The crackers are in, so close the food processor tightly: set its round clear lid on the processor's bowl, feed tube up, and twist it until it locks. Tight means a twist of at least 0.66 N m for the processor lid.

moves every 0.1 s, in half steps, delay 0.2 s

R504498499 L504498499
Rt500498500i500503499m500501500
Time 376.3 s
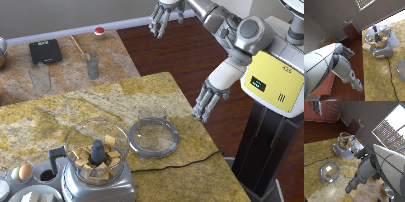C545 R525670513500600500429500430104t509490633i525612635m507613635r489613631e520660604 L552680430500600500571500570104t509510633i525388635m507387635r489387631e640641391

Rt499491496i500512494m500507496r500503498
R504498501t498481490i500521487m500513491r500512493
Rt497476485i500524482m500521485r500522485 L504498501
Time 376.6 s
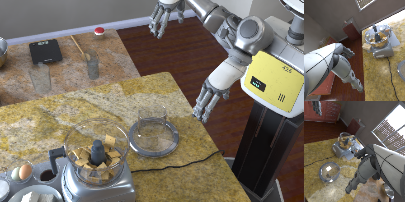C545 R525670513500600500429500430104t509489633i525614634m507613635r489613631e519660603 L552680430500600500571500570104t509510633i525388635m507387635r489387631e640641391

Rt498479486i500520482m500520484r500522483
Rt499488490i500512487r500519484
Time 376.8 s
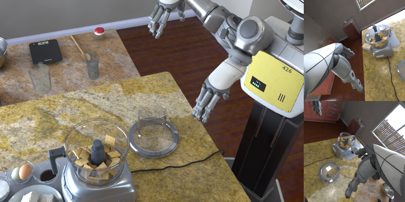C545 R525670513500600500429500430104t507477627i525627628m507622629r489620627e520660603 L552680430500600500571500570104t509510633i525388635m507387635r489387631e640641391

Ri500505494m500510491
Rr500505495
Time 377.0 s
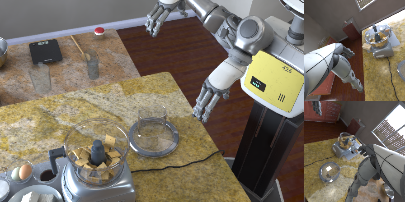C545 R525670513500600500429500430104t506463617i525640616m507636619r489636615e520660604 L552680430500600500571500570104t509510633i525388635m507387635r489387631e640641391

Ri500499501m500501499r500499501
R503504497t500502502i500495505m500495505r500494505
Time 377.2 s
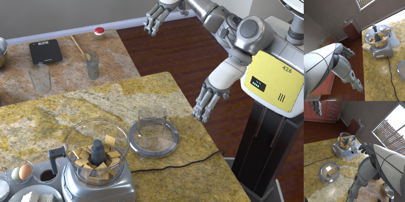C545 R525670513500600500429500430104t506461615i525642612m507641614r488643609e520660604 L552680430500600500571500570104t509510633i525388635m507387635r489387631e640641391

R501512496500502500500t500504503i500494505m500495505r500495505
R497528488500506500500i500494505m500495505r500495505
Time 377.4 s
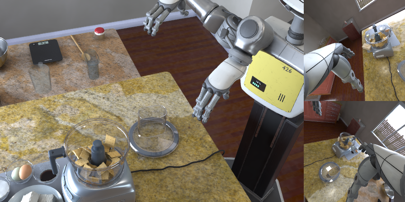C545 R525670513500600500429500430104t506461615i525642613m507642613r489642610e520660604 L552680430500600500571500570104t509510633i525388635m507387635r489387631e640641391

R494548481500510500500t501505503i500496504m500496503r500496503
R490568474500514502500t499502501i500498501m500498500
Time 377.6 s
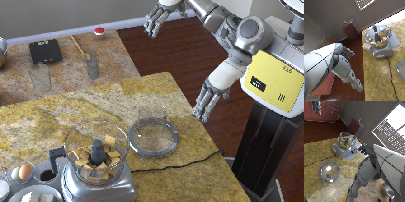C545 R524672512500600500428500431104t506463617i525637617m507638617r489638613e520660604 L552680430500600500571500570104t509510633i525388635m507387635r489387631e640641391

R487586468500518502500t499511507i500493504m500496502r500499501
R484596465498520500500t500501500i500499500m500501500
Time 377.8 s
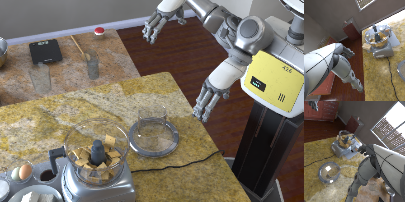C545 R523678510501600500425501434104t506466618i525635619m507635619r489635616e519660603 L552680431500600500571500570104t509510633i525388635m507387635r489387631e640641391

R484600465498520500500t499506503i500497502m500498501
R484602467500520500500t500497497i500503499m500501500
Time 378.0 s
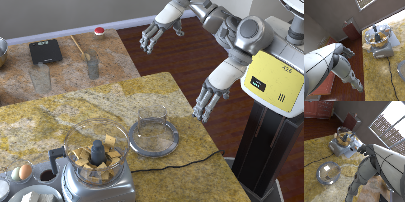C545 R521687506500600501421500439104t507470621i525632620m507634620r489635616e518661602 L552680430500600500571500570104t509510633i525388635m507387635r489387631e640641391

R487604468500522500500
R487604470498522502500e464520449
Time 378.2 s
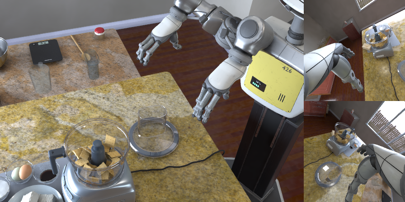C545 R519698503500600500417500445104t507471621i525632621m507634620r489635616e515663599 L552680430500600500571500570104t509510633i525388635m507387635r489387631e640641391

R489604472498522502500
R490602474500520502500t500498499
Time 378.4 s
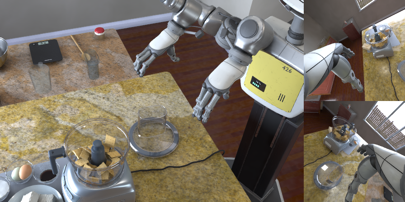C545 R517709500501600500412501452104t507470620i525634620m507634620r489635616e511665595 L552680430500600500571500570104t509510633i525388635m507387635r489387631e640641391

R490604476500520502500
R491594479498518502500
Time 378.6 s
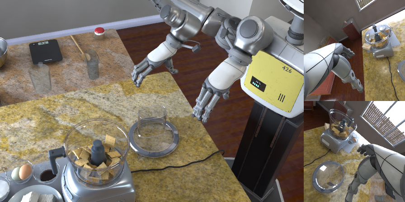C545 R516720497500600500409500459104t507469620i525634620m507635620r489635616e507667590 L552680430500600500571500570104t509510633i525388635m507387635r489387631e640641391

R495580485498514502500
R498558490500508500500
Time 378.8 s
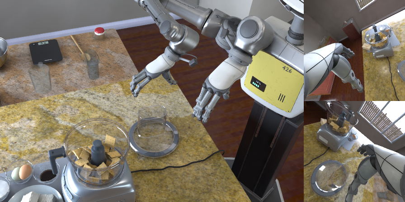C545 R514731494500600500406500465104t506468619i525634620m507635620r489635616e503672583 L552680430500600500571500570104t509510633i525388635m507387635r489387631e640641391

R501536496500504500500
R503518497
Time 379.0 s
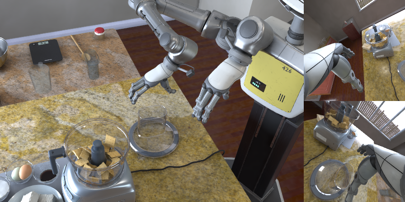C545 R513739493500600500405500469104t506468619i525634620m507635620r489635616e500676579 L552680430500600500571500570104t509510633i525388635m507387635r489387631e640641391

hold
hold
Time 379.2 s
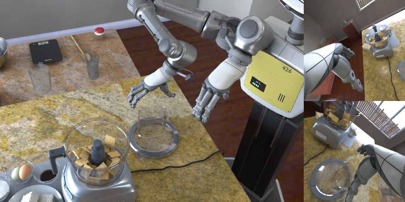C545 R513743492500600500404500471104t506468619i525634620m507635620r489635616e499679577 L552680430500600500571500570104t509510633i525388635m507387635r489387631e640641391

hold
hold
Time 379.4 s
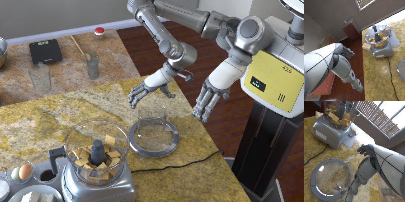C545 R513743492500600500404500471104t506468619i525634620m507635620r489635616e499679576 L552680430500600500571500570104t509510633i525388635m507387635r489387631e640641391

hold
R504496501
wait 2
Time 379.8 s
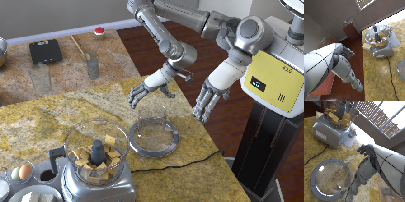C545 R513743492500600500404500470104t506468619i525634620m507635620r489635616e499679576 L552680430500600500571500570104t509510633i525388635m507387635r489387631e640641391

R504498499t500500501r500499500
R504506499t500503505i500496503m500496503r500496503
R504520501t500506506i500495504m500495504r500495504
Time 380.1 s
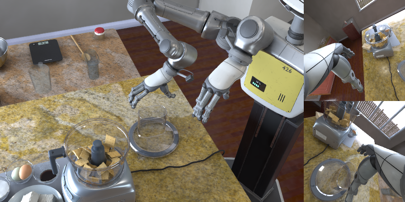C545 R513743492500600500404500471104t506468619i525634620m507635620r489635616e499679576 L552680430500600500571500570104t509510633i525388635m507387635r489387631e640641391

R504540501i500495504m500495504r500496504
R504554501t500504502i500496504m500496504r500496504
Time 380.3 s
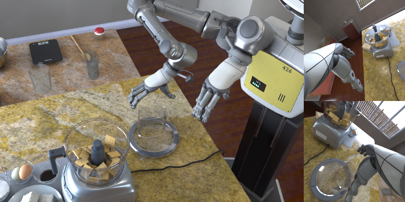C545 R513744492500600500404500471104t506470623i525632621m507633621r489633618e499679576 L552680430500600500571500570104t509510633i525388635m507387635r489387631e640641391

R504562499i500496504m500496504r500495504e492530481
R504562499i500495504m500495504r500495504
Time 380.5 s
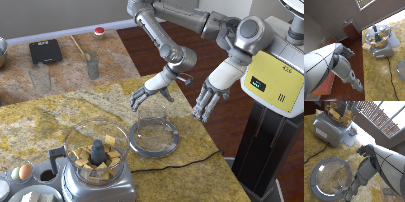C545 R514749492500600500404500470104t507473625i525629624m507630624r489630620e498681576 L552680430500600500571500570104t509510633i525388635m507387635r489387631e640641391

R504548499t500501500i500493504m500494503r500494504
R504528501t500501500i500493505m500494504r500494504
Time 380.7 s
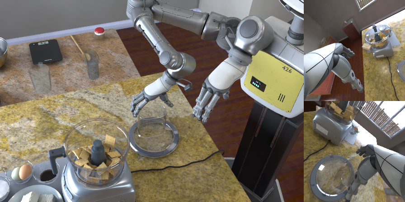C545 R514756492500600500404500470104t507474626i525627626m507627627r489627623e497685574 L552680430500600500571500570104t509510633i525388635m507387635r489387631e640641391

R504512501t500503500i500494503m500495503r500494504
Rt501504501i500494503m500496503r500495503
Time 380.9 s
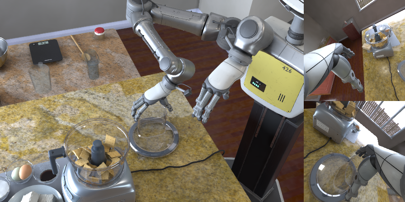C545 R514761492500600500404500470104t507476626i525623629m507623629r489624625e497688573 L552680430500600500571500570104t509510633i525388635m507387635r489387631e640641391

Rt501505501i500495502m500495503r500494503
Rt501504502i500499500m500495503r500494503
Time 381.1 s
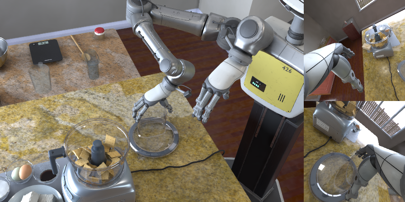C545 R514762492500600500404500471104t507477627i525619631m507620631r489620628e496689573 L552680430500600500571500570104t509510633i525388635m507387635r489387631e640641391

Rt501505503m500495503r500495502
Rt500505503m500498501r500495501
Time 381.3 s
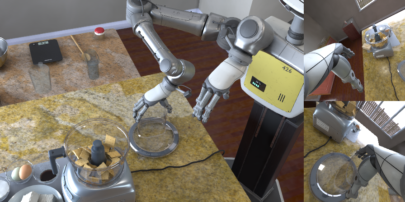C545 R514762492500600500404500471104t508480627i525618632m507618633r489617629e496689573 L552680430500600500571500570104t509510633i525388635m507387635r489387631e640641391

Rt501505503i500501500m500500499r499500500
Rt501505503i500502499m500500499r500501500
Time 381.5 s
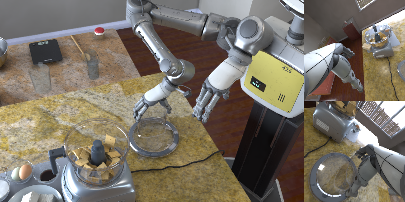C545 R514762492500600500404500471104t508483629i525618631m507616634r489614631e496689573 L552680430500600500571500570104t509510633i525388635m507387635r489387631e640641391

Rt500508502i500497501m500495501r500497501
Rt500526504i499486504m500489503
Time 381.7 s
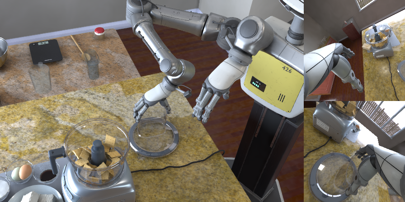C545 R514762492500600500404500470104t508485630i525619631m507617633r488614631e496689573 L552680430500600500571500570104t509510633i525388635m507387635r489387631e640641391

Rt501543502i499477505m500483502r500493502
Rt501545501i499477504m500481502r501492502
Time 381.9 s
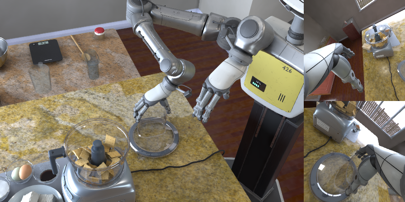C545 R514761492500600500404500470104t508486631i525617631m507617634r488614631e496689573 L553680430500600500571500570104t509510633i525388635m507387635r489387631e640641391

Rt500544501i499478504m500480502r501491502
Rt500544501i498479504r501491502
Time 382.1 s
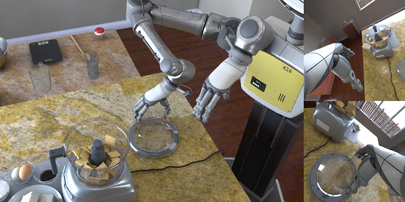C545 R514761492500600500404500470104t509490632i525613633m507616634r488614631e496689573 L552680430500600500571500570104t509510633i525388635m507387635r489387631e640641391

Rt500544501
Rt500544501r501490502
R502498500t500543500m499479501
R502490502t499543500m499478501
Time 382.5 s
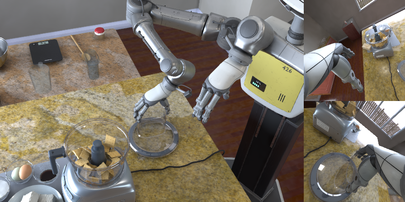C545 R514761492500600500404500470104t509490632i526614632m507617634r488614631e496689573 L552680430500600500571500570104t509510633i525388635m507387635r489387631e640641391

R502476502t499542500
R504452501t499541500i497476505m500476502r502488502
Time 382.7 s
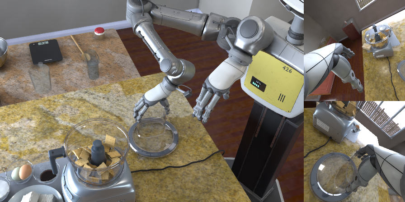C545 R514761492500600500404500470104t509491632i526615632m507618634r488615631e496689573 L552680430500600500571500570104t509510633i525388635m507387635r489387631e640641391

R507430503t499540500
R510406506500496500500t498540500m500475502
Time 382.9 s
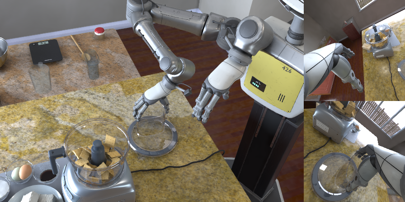C545 R514759492500600500404500471104t509492633i526616632m506619634r488616630e497688573 L552680430500600500571500570104t509510633i525388635m507387635r489387631e640641391

R510390508500494500500t498540500
R510384510500492502500t498540500
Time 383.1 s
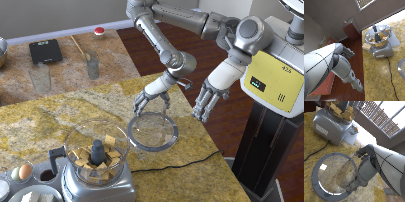C545 R514751493500600500405500470104t509492633i526617632m507619634r488616630e498684574 L552680430500600500571500570104t509510633i525388635m507387635r489387631e640641391

R511384512500492500500t498539500
R511382512500492500500t497539500
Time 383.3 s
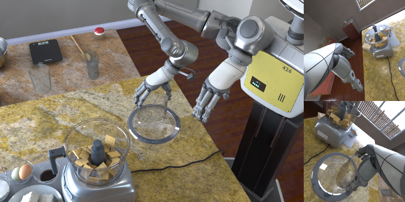C545 R515739494500600500405500468104t509492633i526617632m507619634r488616630e500678578 L552680430500600500571500570104t509510633i525388635m507387635r489387631e640641391

R511382512500492500500t497539500r503487503
R513382511500492500500t497539500e523460521
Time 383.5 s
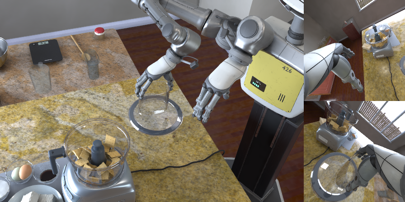C545 R516727495500600500406500465104t509492633i526617632m507619634r488616630e502673581 L552680430500600500571500570104t509510633i525388635m507387635r489387631e640641391

R513384511500492500500t497539500m500474502e520466516
R508382506500492500500t497539500r503486503e516470507
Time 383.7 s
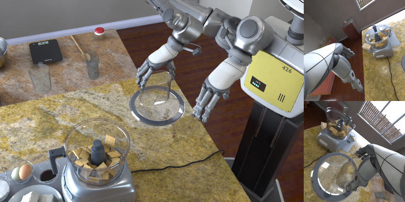C545 R517715496500600500407500462104t509492633i526617632m507619634r488616630e505668585 L552680430500600500571500570104t509510633i525388635m507387635r489387631e640641391

R502384500500492500500t496539500e506474492
R490390482500492500500t496539500e495478470
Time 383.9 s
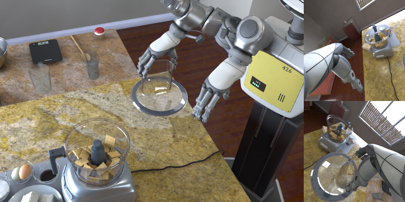C545 R518704497500600500409500460104t509492633i526617632m507619634r488616630e507664587 L552680430500600500571500570104t509510633i525388635m507387635r489387631e640641391

R475402461500492502500t496539500e487478452
R459424437500492502500t496538500r503485503
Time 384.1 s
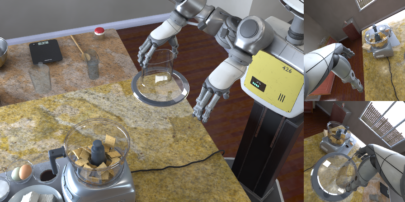C545 R517692497500600500410500457104t509492633i526616632m507619634r488616630e508661587 L552680431500600500571500570104t509510633i525388635m507387635r489387631e640641391

R447448422500492502500t496538500
R439474411498492500500t496538500i496475505
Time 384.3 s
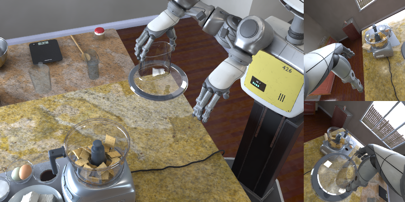C545 R514682492500600500411500454104t509492633i526616632m507619634r488616631e507659582 L552680431500600500571500570104t509510633i525388635m507387635r489387631e640641391

R436492408498492502500t495538500
R434500408498494502500t495538500
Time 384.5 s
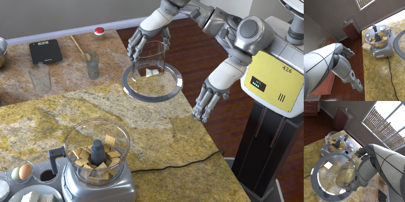C545 R507678484500600501413500451104t509492633i526616632m507619634r489616631e505658575 L552680430500600500571500570104t509510633i525388635m507387635r489387631e640641391

R436502408498494502500t495538500
R436504408497492503500t495538500
